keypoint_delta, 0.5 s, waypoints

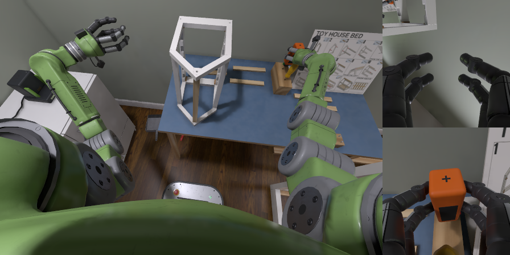R 541 545 699, 12 44 89, 99 0 -14, 35, tips 18 -25 146, 18 25 145, -18 27 146, -18 -24 145. L -260 341 557, 74 -3 67, -67 -2 74, 40, tips 19 28 146, 18 -28 146, -18 -28 147, -18 28 146. Base. Camera 731, 0 90 44, 100 0 0

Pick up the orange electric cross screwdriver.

R500427499515501498485501502t500539478i500449466m500447465r500550465 L499500500498500503504500497t500501500m500499499r500500500 B500500500
